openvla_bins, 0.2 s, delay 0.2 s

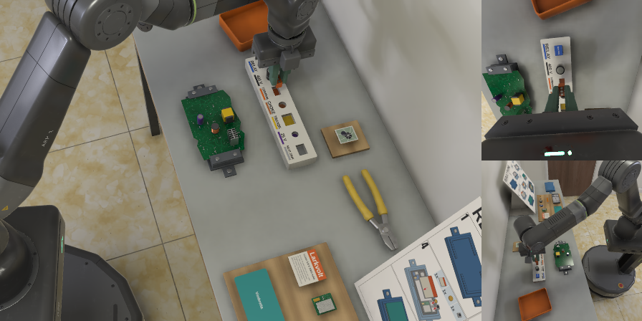R 75 -167 1271, -6 50 86, 95 -24 20, 11. Camera 1091, 3 -50 -87

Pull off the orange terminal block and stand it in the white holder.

128 131 134 128 128 128 0
